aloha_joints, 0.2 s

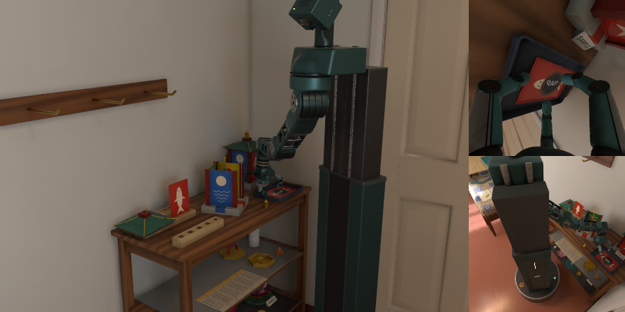R joints 107 45 41 6 -83 50, -142 -558 46, -53 -31 -79, -76 -24 61, 61, tips 0 -40 152, 32 19 153, -34 19 152. Torso joints 685. Base. Camera 1048 1234 782, -47 -84 -26, -87 49 -1
[1.865, 0.785, 0.723, 0.102, -1.446, 0.876, 0.41, 0.000, -0.040, 0.152, 0.032, 0.019, 0.153, -0.034, 0.019, 0.152, 0.685, 0.000, 0.000, 0.000]

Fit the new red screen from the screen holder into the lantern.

[1.879, 0.812, 0.676, 0.114, -1.434, 0.860, 0.45, 0.000, -0.042, 0.152, 0.036, 0.020, 0.153, -0.036, 0.021, 0.152, 0.685, 0.000, 0.000, 0.000]
